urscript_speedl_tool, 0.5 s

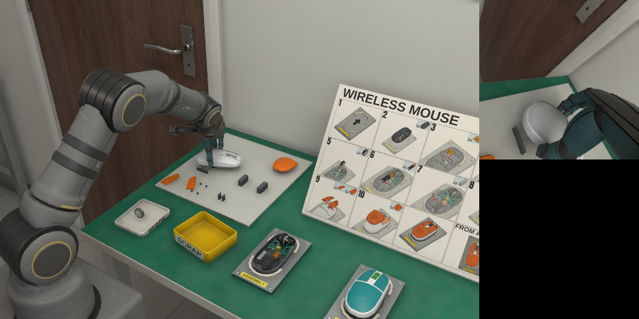R -83 717 1102, 0 100 0, 19 0 98, 52, tips 13 9 104, 18 74 105, 4 74 105. Base. Camera 756, -1 55 83, 100 2 0

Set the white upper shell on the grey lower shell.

speedl(in_tool([-0.096, -0.136, -0.040, -0.02, 0.01, -0.66]), a=5)
rq_move(137)
set_thumb([0.000, 0.000, 0.000])
set_index([0.000, 0.000, 0.000])
set_middle([0.000, 0.000, 0.000])
set_base([0.000, 0.000, 0.000])
